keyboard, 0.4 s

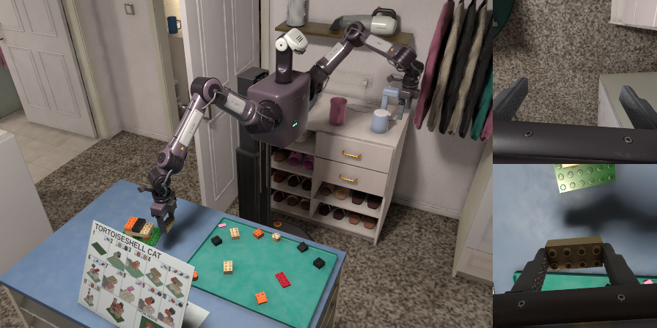R -329 1073 1167, 0 100 0, 32 0 95, 62. L 691 898 1687, 0 100 0, 57 0 82, 110. Base. Camera 2036, -2 57 82, 100 3 0

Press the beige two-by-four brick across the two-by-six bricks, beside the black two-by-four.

R> a72 f6 w42 q5 x10
